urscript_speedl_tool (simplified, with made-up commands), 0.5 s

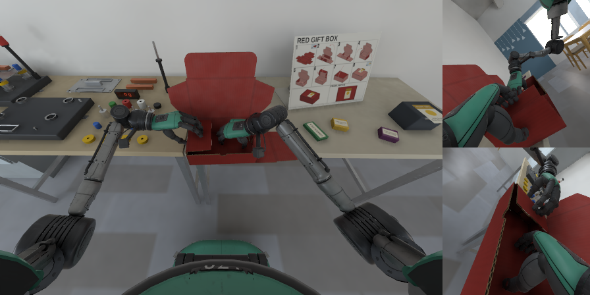R 46 458 367, 5 97 24, -96 -1 26, 70, tips 15 4 125, 21 90 125, 4 89 125, -13 90 122, -28 92 108. L -106 403 350, 60 80 3, -80 60 -4, 60, tips 15 -10 124, 21 -84 125, 4 -85 125, -13 -84 122, -28 -86 109. Base. Head 0 45. Camera 1276, 0 80 61, 100 0 0

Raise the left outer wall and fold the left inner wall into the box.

right: speedl(in_tool([0.000, 0.000, 0.000, 0.00, 0.00, 0.00]), a=5)
right: rq_move(108)
right: set_thumb([0.000, 0.000, 0.000])
right: set_index([0.000, -0.002, 0.000])
right: set_middle([0.000, 0.000, 0.000])
right: set_ring([0.000, 0.000, 0.000])
right: set_little([0.000, 0.000, 0.000])
left: speedl(in_tool([0.000, 0.012, 0.031, -0.34, -0.01, 0.00]), a=5)
left: rq_move(136)
left: set_thumb([0.002, -0.015, -0.002])
left: set_index([0.000, 0.013, 0.000])
left: set_middle([0.000, 0.009, -0.001])
left: set_ring([0.000, 0.009, 0.000])
left: set_little([0.000, 0.009, 0.000])
set_base([0.000, 0.000, 0.000])
set_head([0.00, 0.00])
